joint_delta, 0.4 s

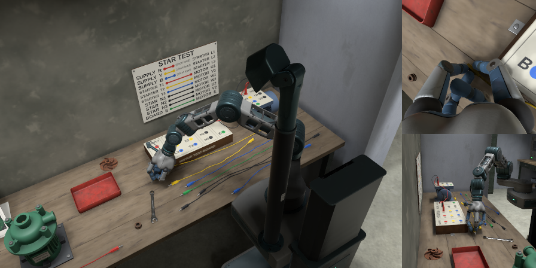R joints 40 -87 55 77 -13 24 157, 522 357 800, 10 42 -90, -19 -88 -43, 0, tips 0 -15 157, 24 0 160, 0 -23 98, 3 0 144. Torso joints 570. Base. Camera -532 624 2006, 67 -33 -67, -49 -87 -7

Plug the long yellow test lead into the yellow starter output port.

R499495519502494458521501t500501500i482501492m500499500r507500495 B500500500
